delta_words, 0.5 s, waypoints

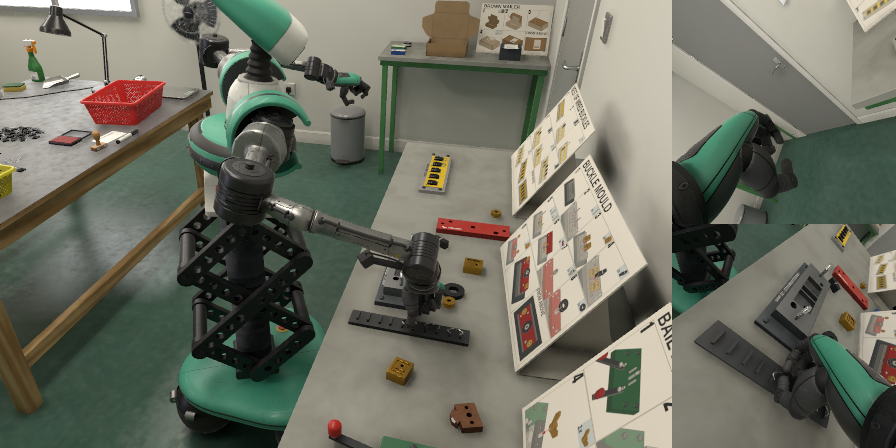R 148 723 818, -3 98 -19, 23 20 95, 0, tips 17 37 107, 18 58 108, 6 43 74, -10 40 66, -22 39 60. L 77 603 1880, 31 90 31, -89 39 -25, 14, tips 17 -27 106, 17 -67 108, 6 -44 74, -10 -40 66, -21 -39 60. Base. Camera 731, 0 51 86, 100 1 0

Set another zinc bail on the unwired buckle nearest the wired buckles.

R right 2 up 1 away 3 tipaway 7 tipright 1t500505500i501493500m500500500l500500500 L up 1 near 1 open 1t500500500i500499500m500500499r500500500l500500500
